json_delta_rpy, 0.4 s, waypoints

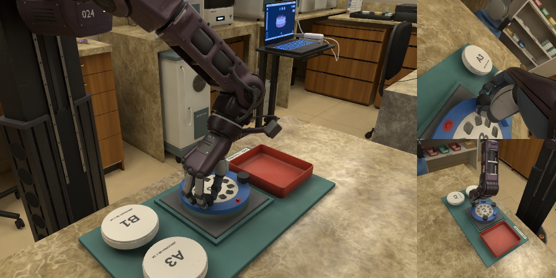R 511 -235 65, 0 0 -100, -41 -91 0, 15, tips 13 25 104, 20 53 105, 2 53 104, -8 34 53, -17 33 48. Base. Camera 699 -678 427, -34 82 -45, 92 39 0

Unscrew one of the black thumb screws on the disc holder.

{"arm": {"position": {"x": -1.0, "y": -0.4, "z": -0.5}, "rotation": {"roll": 0.1, "pitch": 0.0, "yaw": 45.7}, "grip": 0.01, "thumb": {"thumb_x": 0.9, "thumb_y": 18.5, "thumb_z": -6.8}, "index": {"index_x": -2.1, "index_y": -11.6, "index_z": -4.0}, "middle": {"middle_x": 2.8, "middle_y": -7.2, "middle_z": -2.8}, "ring": {"ring_x": 0.0, "ring_y": -0.1, "ring_z": -3.2}, "little": {"little_x": 0.0, "little_y": 0.0, "little_z": -2.6}}, "base": {"forward": -0.2, "left": 0.3, "turn_left": 0.0}}
